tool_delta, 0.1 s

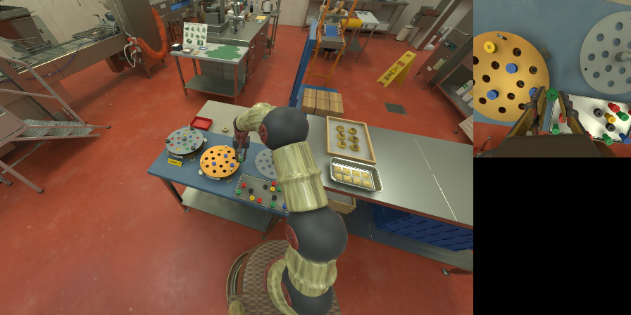R 28 782 601, 0 100 0, 99 0 -11, 26. Camera 1761, 0 79 61, 100 0 0

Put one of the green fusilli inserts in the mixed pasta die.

R537467498500501498491
